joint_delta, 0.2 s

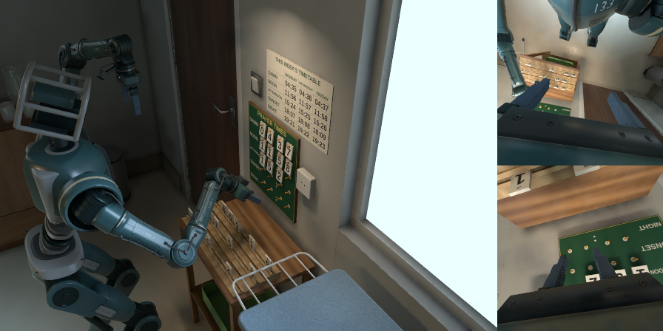R joints 44 28 -36 98 20 -81 38, 623 -200 893, 72 -2 -70, 3 100 0, 48. L joints 158 18 -104 86 -27 104 -112, 285 47 1266, 0 0 -100, 0 100 0, 110. Torso joints 330. Camera -59 -1370 1930, 41 73 -55, 86 -50 -2

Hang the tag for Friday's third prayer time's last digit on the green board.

R417542499584477510537500 L500500500501500499500500
